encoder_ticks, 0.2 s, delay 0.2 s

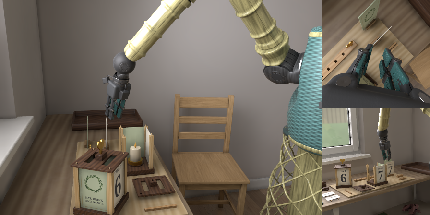R joints 137 11 -39 102 4 -27 57, 620 -704 941, -3 -33 -94, -100 10 -1, 28. Torso joints 602. Base. Camera 1324 176 1275, -73 -63 -26, -66 75 3
3604,2173,1604,3207,2097,1738,2701,28,602,0,0,2048

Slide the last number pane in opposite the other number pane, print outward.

3511,2177,1534,3090,2193,1589,2881,28,602,0,0,2048
